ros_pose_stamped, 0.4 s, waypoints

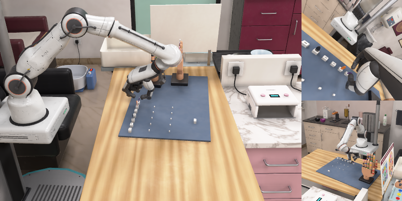R 540 149 38, -9 22 -97, -99 11 11, 9, tips 24 45 154, 25 89 157, 9 62 105, -14 57 94, -30 56 85. Base. Camera 724 -1218 823, -8 86 -50, 100 8 -2
pose: {position: {x: 0.5401, y: 0.1494, z: 0.0385}, orientation: {x: -0.658, y: 0.743, z: 0.114, w: 0.042}}
gripper: {position: 0.0088}
thumb: {thumb_x: 0.0245, thumb_y: 0.0452, thumb_z: 0.1544}
index: {index_x: 0.0253, index_y: 0.0887, index_z: 0.1567}
middle: {middle_x: 0.0089, middle_y: 0.0619, middle_z: 0.1053}
ring: {ring_x: -0.0141, ring_y: 0.0571, ring_z: 0.0940}
little: {little_x: -0.0305, little_y: 0.0555, little_z: 0.0849}
base: {forward: 0.0000, left: 0.0000, turn_left: 0.000}

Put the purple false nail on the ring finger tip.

pose: {position: {x: 0.5401, y: 0.1495, z: 0.0386}, orientation: {x: -0.658, y: 0.743, z: 0.114, w: 0.042}}
gripper: {position: 0.0000}
thumb: {thumb_x: 0.0245, thumb_y: 0.0502, thumb_z: 0.1544}
index: {index_x: 0.0263, index_y: 0.0802, index_z: 0.1569}
middle: {middle_x: 0.0089, middle_y: 0.0615, middle_z: 0.1054}
ring: {ring_x: -0.0142, ring_y: 0.0573, ring_z: 0.0940}
little: {little_x: -0.0300, little_y: 0.0562, little_z: 0.0848}
